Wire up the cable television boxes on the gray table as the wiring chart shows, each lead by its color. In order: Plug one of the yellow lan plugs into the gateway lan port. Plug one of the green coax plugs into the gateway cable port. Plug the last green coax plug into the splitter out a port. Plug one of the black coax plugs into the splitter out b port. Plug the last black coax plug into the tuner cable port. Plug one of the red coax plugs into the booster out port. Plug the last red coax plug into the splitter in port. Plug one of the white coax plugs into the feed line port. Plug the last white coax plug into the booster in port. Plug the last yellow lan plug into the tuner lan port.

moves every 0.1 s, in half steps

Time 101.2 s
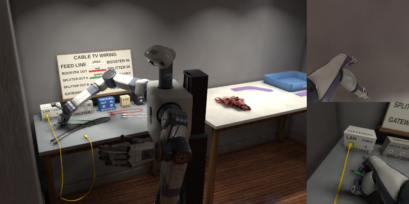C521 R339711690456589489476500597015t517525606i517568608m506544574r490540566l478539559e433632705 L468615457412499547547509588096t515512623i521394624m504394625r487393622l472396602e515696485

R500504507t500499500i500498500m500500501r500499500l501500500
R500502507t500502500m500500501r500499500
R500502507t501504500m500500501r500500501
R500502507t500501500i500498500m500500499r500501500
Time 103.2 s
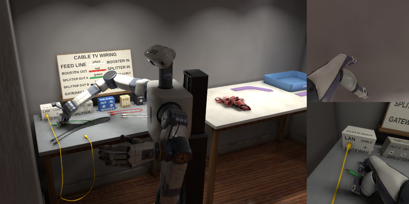C521 R339712693456589489476500597011t518528606i518565607m506543574r490540566l479539560e434634706 L468615457412499547547509588096t515512623i521394624m504394625r487393622l472396602e515696485

hold
hold
R489502497502508499500
R480504493502514499500
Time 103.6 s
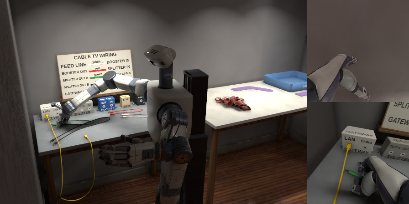C521 R338712693456589491479500598011t518528606i518565607m506543574r490540566l479539560e433634705 L469614458412499547547510588096t515512623i521394624m504394625r487393622l472396602e515696485

R478506490500516500500
R483506494500514500500
R489506497500510500500
hold
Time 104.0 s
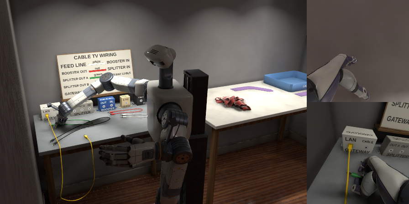C521 R335712692455589494487500599011t518529606i518565607m506543574r490540566l479539560e429635699 L469615457412499547546509588096t515512623i521394624m504394625r487393622l472396602e515696485

hold
hold
Rt500504501i500496501
hold
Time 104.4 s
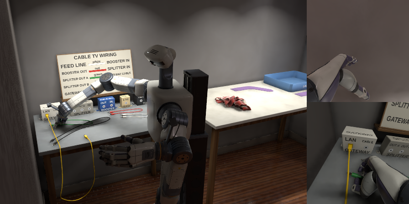C521 R335712692455589494488500599009t518530606i518564608m506543574r490540566l479539560e428635699 L469615457412499547547509588096t515512623i521394624m504394625r487393622l472396602e515696485

Rt500504500i500495500
Rt500503500i501495500
Ri501495500
Rt499498500i500495500
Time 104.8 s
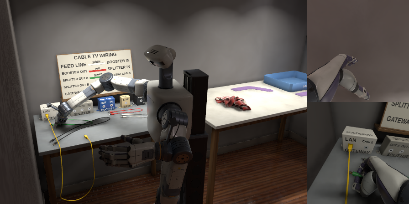C521 R335712692455589495488500599003t518533606i519559608m506543574r490540566l479539560e428635699 L469615457412499547547509588096t515512623i521394624m504394625r487393622l472396602e515696485

Rt500499500i500499500
Rt500503498i501496498m500500498r500500498l500500498
Rt500508497i501493496m500500497r500500497
Rt500509496i501492496m500500497l501500497
